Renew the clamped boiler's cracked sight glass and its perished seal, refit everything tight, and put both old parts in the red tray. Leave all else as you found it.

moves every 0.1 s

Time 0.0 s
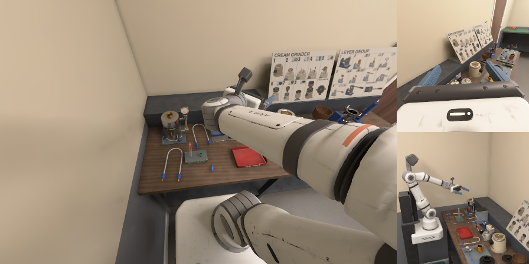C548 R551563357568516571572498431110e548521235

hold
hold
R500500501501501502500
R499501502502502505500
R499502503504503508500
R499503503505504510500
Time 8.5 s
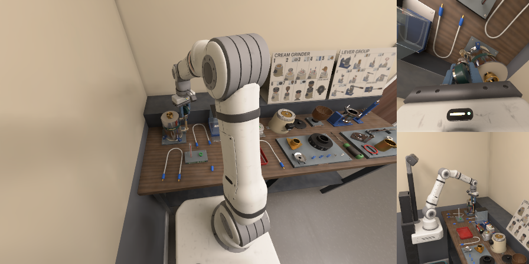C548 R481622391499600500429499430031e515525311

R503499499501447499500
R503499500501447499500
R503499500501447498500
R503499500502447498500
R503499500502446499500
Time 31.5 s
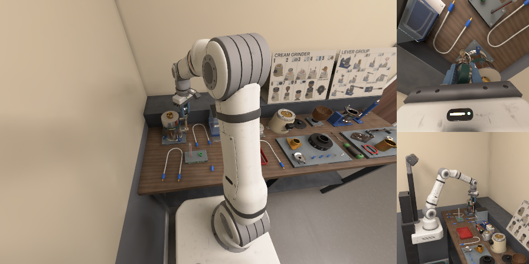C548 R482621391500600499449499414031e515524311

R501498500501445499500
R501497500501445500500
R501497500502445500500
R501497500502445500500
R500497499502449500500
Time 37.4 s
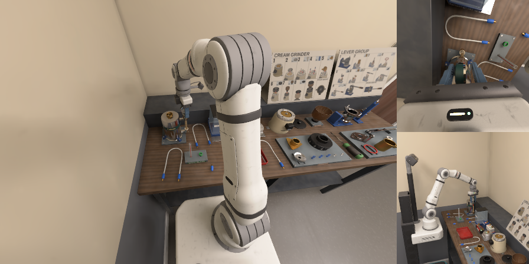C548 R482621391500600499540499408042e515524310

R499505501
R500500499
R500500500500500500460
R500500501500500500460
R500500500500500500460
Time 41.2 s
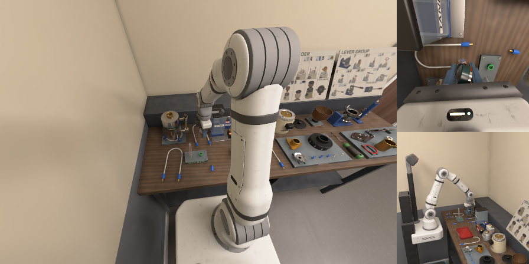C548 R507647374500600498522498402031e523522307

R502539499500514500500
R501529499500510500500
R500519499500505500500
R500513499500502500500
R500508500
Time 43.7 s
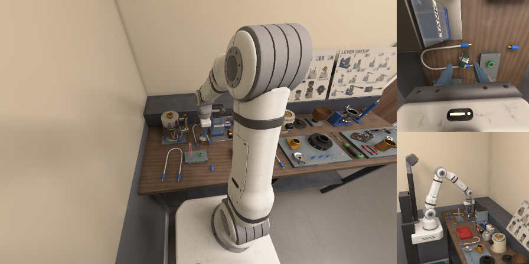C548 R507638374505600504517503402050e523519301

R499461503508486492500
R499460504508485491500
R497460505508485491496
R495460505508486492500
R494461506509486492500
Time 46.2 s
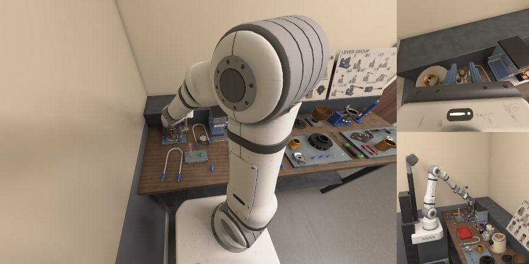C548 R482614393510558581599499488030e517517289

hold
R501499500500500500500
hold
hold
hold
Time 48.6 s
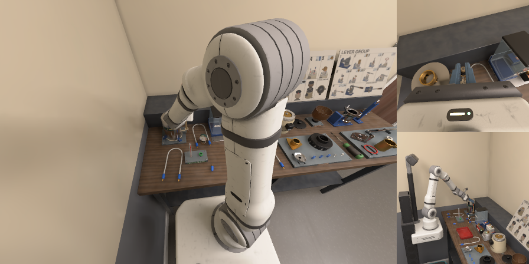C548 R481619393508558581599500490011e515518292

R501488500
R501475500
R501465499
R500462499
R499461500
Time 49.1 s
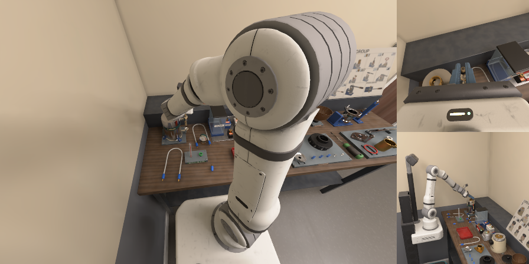C548 R481606393509558581599500490011e521515284

R499461500
R500460500
R501460500500501501500
R507460498496503503500
R515463494490506506500
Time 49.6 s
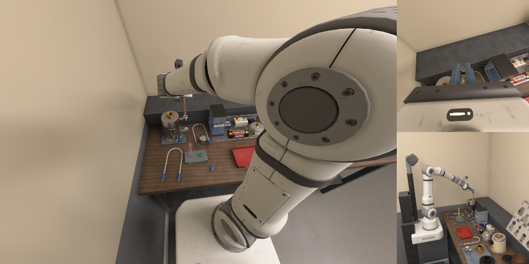C548 R483584392509560580599502487011e528514274

R529474489487507508500
R541488485487507509500
R548502483487508509500
R549511483486508508500
R547518484485508508500
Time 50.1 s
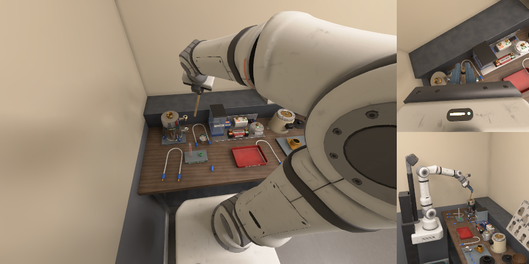C548 R504580385508579561595513472011e534514263

R546522484485508509500
R545524483486508509500
R545526484486508508500
R543528484486508508500
R542529485486509508500
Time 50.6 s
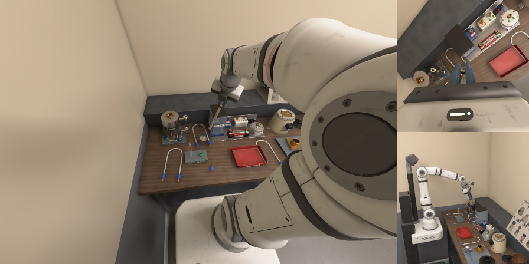C548 R529593375500593537587519454011e532514263

R542529485486509508500
R541530485485508508500
R540531485485508509500
R539532486486508509500
R539533486486508508500
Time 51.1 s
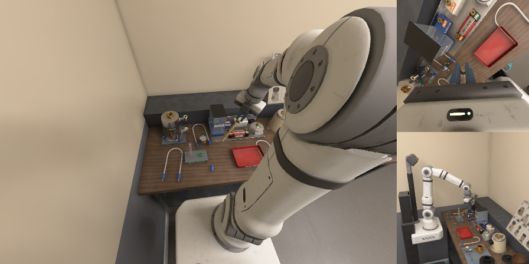C548 R551610367487598512575518436011e534514277

R538534486486508508500
R537535487486508508500
R535535487486508508500
R534537487486508508500
R532538488486508508500
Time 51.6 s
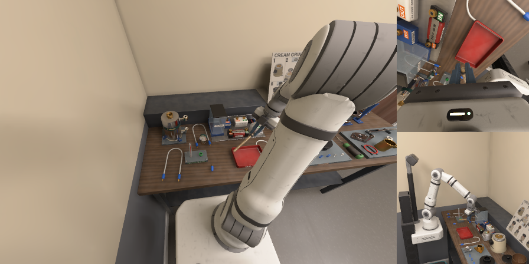C548 R571629359471595490561510422011e549519298

R529539490486507508500
R524538491487507508500
R516533493490506507500
R510527495492505505500
R504518498495503503500
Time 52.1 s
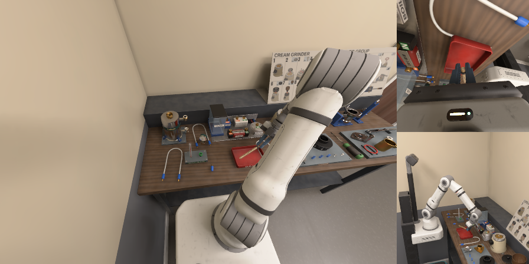C548 R582648355456586474550500414011e567532316

R501510499497501501500
R500503499
R500501500
hold
hold
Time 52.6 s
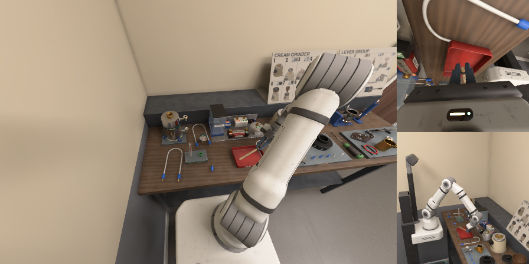C548 R583651354455585473550498413011e569534318

hold
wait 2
R498508495500501501500
R497517491
R498520493501501501500
R500518498
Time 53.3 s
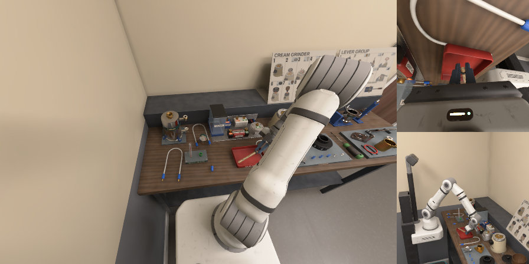C548 R582657352453584474548500413011e571536319

R500513500
R500507500
R500503500
hold
R500500500
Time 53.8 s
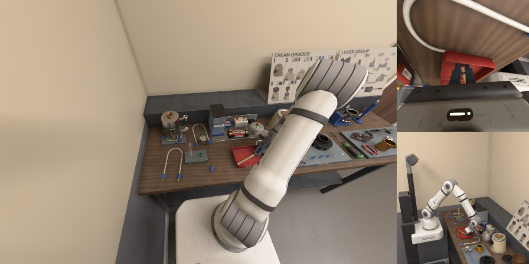C548 R582661352453584474548500412011e572538321

hold
R500499500500500500510
hold
R500500500
hold
hold
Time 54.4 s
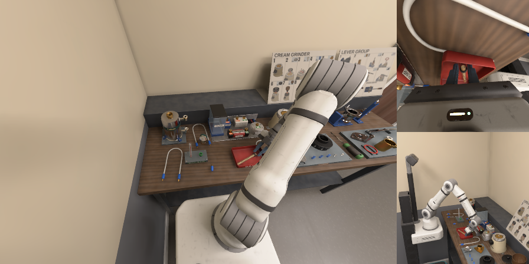C548 R582661352453584474548500412021e572538321

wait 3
R500500500
hold
hold
R500486500
R499471500501499499500
R493464499505498495500
R486466499508496491503
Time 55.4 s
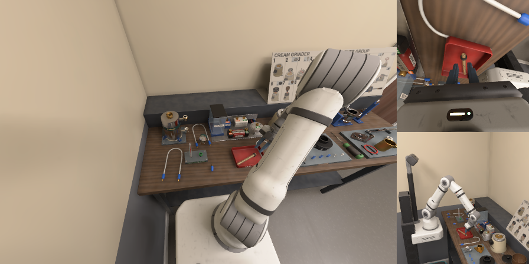C548 R580649352458588477550502414021e567532315

R477470499510495488500
R469475499512495488504
R463480498512494488500
R461484497511494488500
R460487498512495488500
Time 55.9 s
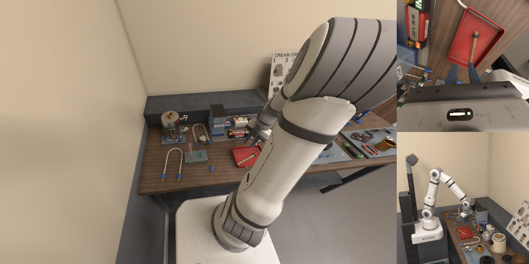C548 R562637351482598494560506421025e545517294

R460488498512495488500
R459490498512494488500
R459491498512494489504
R459492498512495489500
R459492498511495489500
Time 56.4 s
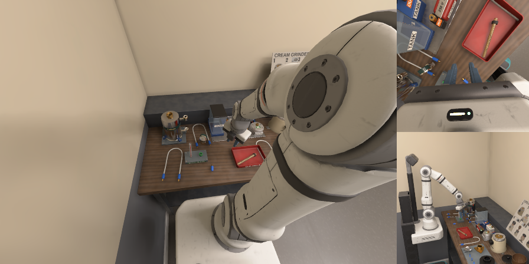C548 R539632351505599516570508429029e532514271

R458493499511495489500
R458493499512495488500
R458493499512494488500
R458493499511494489503
R458494499511495489500
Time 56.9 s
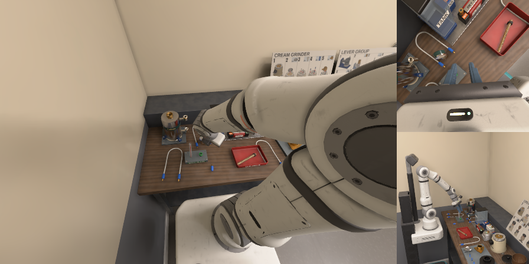C548 R516628350523589539579506439029e534514264

R458494499511495488505
R459493500511495488500
R461493500511495489500
R468495499509496492500
R476496500506497494500
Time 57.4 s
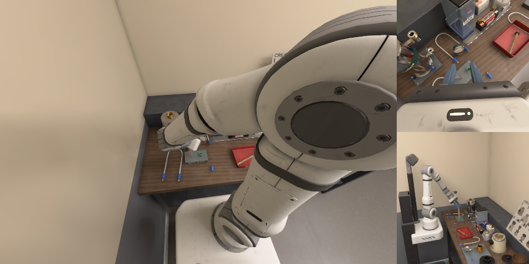C548 R495625350535574557585501447034e527514274

R486497500504498496500
R492498500502499497500
R497499500501500499500
hold
hold
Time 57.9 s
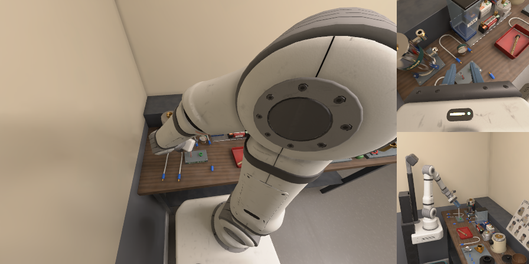C548 R492624350537571560585499448034e522514276

hold
hold
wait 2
R495507500500496500494
R490513500500493500500
R492515500501495500500
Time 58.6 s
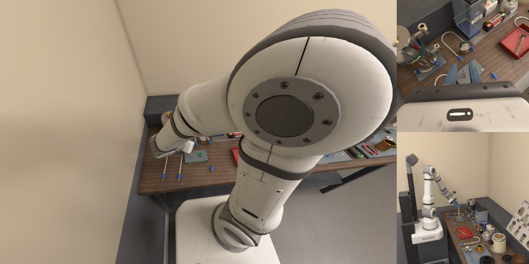C548 R490628350534571562588499453028e521514277

R498514500
R500510500
R500506500
hold
hold
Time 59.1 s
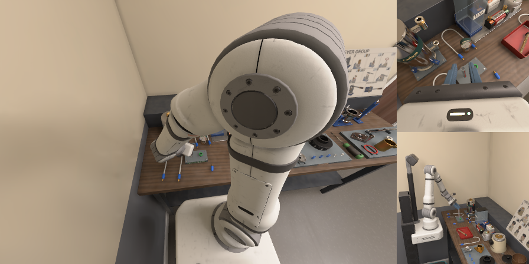C548 R489632350533570563589500454028e516515280

R500500500499500500494
R500500500
hold
R500500500501500500494
hold
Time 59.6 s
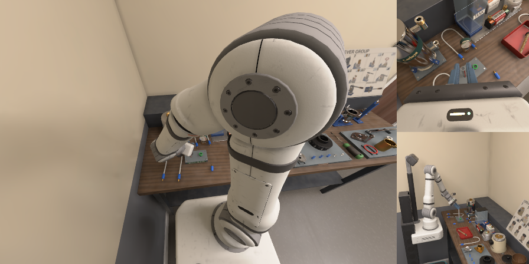C548 R489632350533570563589500454016e516515280

R500500500500500500494
hold
R500499500500500500496
hold
hold
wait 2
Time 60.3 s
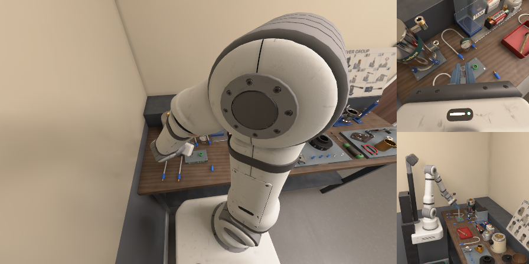C548 R489632350533570563589500454011e516515280

R500489500
R500476501500498500500
R498466509500493500500
R496461519500488500500
R493460528500484500500
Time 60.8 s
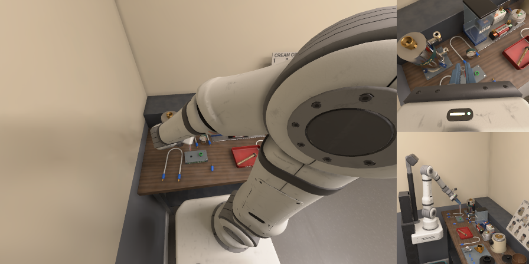C548 R488616355525571566594499465011e528514272

R492461534500483500500
R491462539501483500500
R490463541501485500500
R492465541501491500500
R493467541
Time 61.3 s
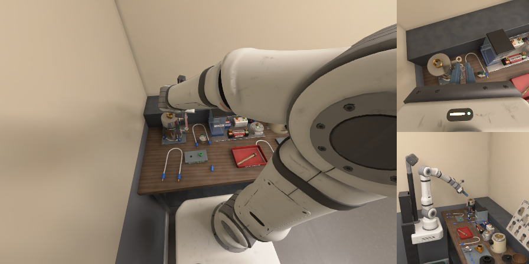C548 R484596377508571570599500488011e532514269

R493472539
R494478535
R496486526
R497495518
R498502509
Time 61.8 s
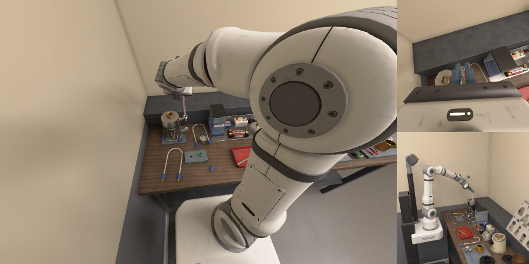C548 R481589392508571570599500488011e526514277

R500506503
R501505499
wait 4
R500500500
hold
hold
R500502502500499500500
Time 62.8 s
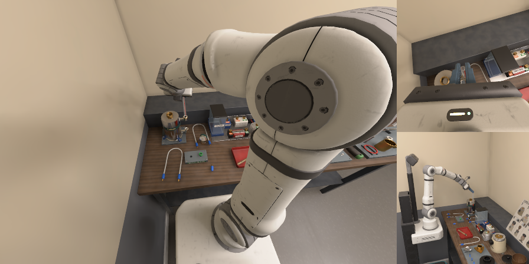C548 R481590392508571570599500488011e526514278

R500504504
R500505503500499500500
R500504501
R500506500
R500507500
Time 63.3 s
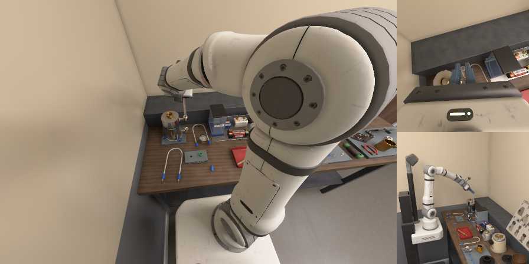C548 R481593393507571570599500490011e525514280

R500505500
R500502499
hold
hold
R500512500
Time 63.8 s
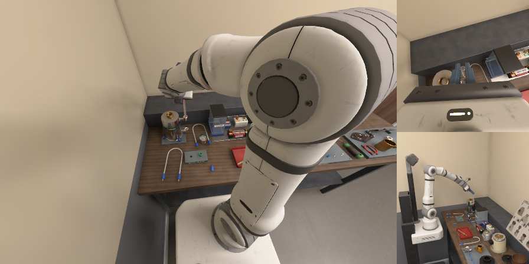C548 R481595393507571570599500490011e525514280

R500526500
R500535501
R500538500
R500535499
R499530500
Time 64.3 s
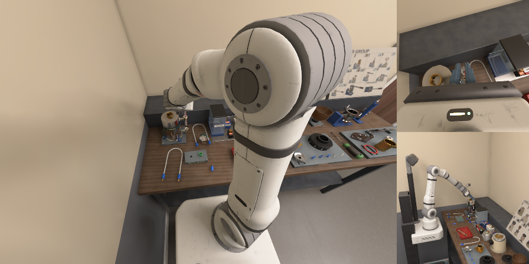C548 R481612393507571570599499490011e520516287

R500523500
R500517500
R500513500
R500511500
R500506500
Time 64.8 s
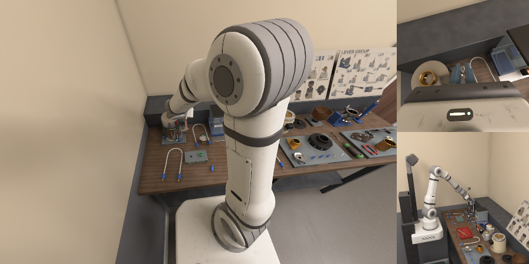C548 R481622393507571570600500490011e516518293

hold
hold
R500500500500500500490
R500500500500500500515
hold
hold
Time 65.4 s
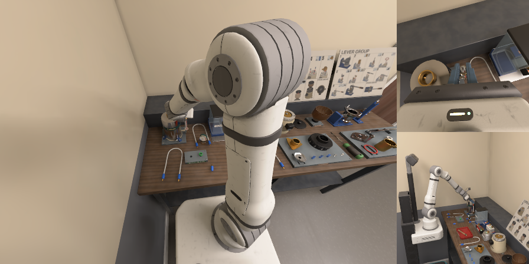C548 R481622393507571571600500490020e516518293

hold
hold
hold
R500490500
R501481498500501500500
R506480490500505500500
